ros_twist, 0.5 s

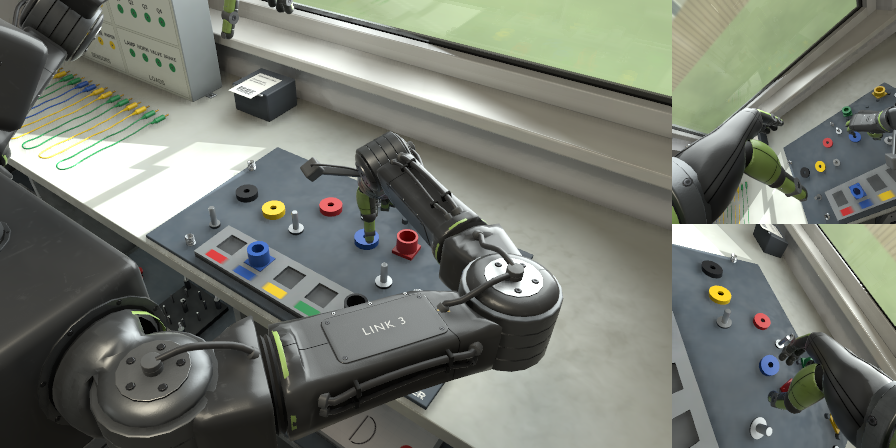R 544 -74 86, -1 0 -100, 81 58 -1, 51, tips 15 14 124, 23 79 126, 6 80 125, -10 40 66, -22 39 59. L 490 85 425, 0 0 -100, -100 0 0, 96, tips 15 12 123, 21 -106 124, 4 -106 125, -13 -107 122, -28 -104 102. Base. Camera -62 -485 709, 59 48 -65, 61 -79 -2

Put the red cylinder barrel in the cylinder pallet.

right_twist: {linear: {x: 0.087, y: -0.091, z: -0.028}, angular: {x: -0.01, y: 0.00, z: 0.00}}
right_gripper: {position: 0.051}
right_thumb: {thumb_x: 0.000, thumb_y: 0.000, thumb_z: 0.000}
right_index: {index_x: 0.000, index_y: 0.000, index_z: 0.000}
right_middle: {middle_x: 0.000, middle_y: 0.000, middle_z: 0.000}
right_ring: {ring_x: 0.000, ring_y: 0.000, ring_z: 0.000}
right_little: {little_x: 0.000, little_y: 0.000, little_z: 0.000}
left_twist: {linear: {x: 0.000, y: -0.001, z: 0.000}, angular: {x: 0.00, y: 0.00, z: 0.00}}
left_gripper: {position: 0.096}
left_thumb: {thumb_x: 0.000, thumb_y: 0.000, thumb_z: 0.000}
left_index: {index_x: 0.000, index_y: 0.000, index_z: 0.000}
left_middle: {middle_x: 0.000, middle_y: 0.000, middle_z: 0.000}
left_ring: {ring_x: 0.000, ring_y: 0.000, ring_z: 0.000}
left_little: {little_x: 0.000, little_y: 0.000, little_z: 0.000}
cmd_vel: {linear: {x: 0.000, y: 0.000}, angular: {z: 0.000}}
